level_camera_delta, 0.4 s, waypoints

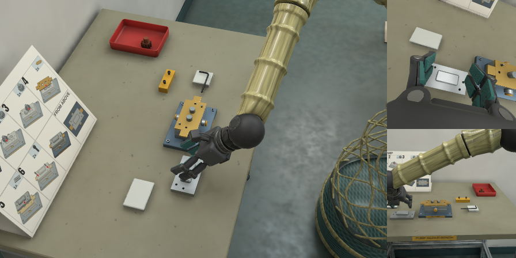R -20 1054 789, -64 75 18, 27 0 96, 76. Camera 1132, 0 76 65, 100 0 0

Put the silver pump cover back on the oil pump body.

R501533502500500500500
